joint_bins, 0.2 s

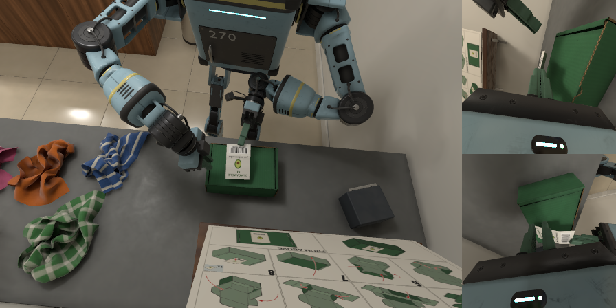R joints 112 20 -99 79 -67 65 -44, 536 -11 162, -6 41 -91, -99 -12 1, 13. L joints 86 30 -109 135 -20 -100 12, 441 75 152, 97 -12 -22, -22 -2 -97, 0. Torso joints 469. Base. Camera 853 94 896, -44 -5 -90, -18 98 3

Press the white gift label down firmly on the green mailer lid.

128 127 128 127 128 128 129 31 127 125 129 126 128 127 127 0 128 128 128 128
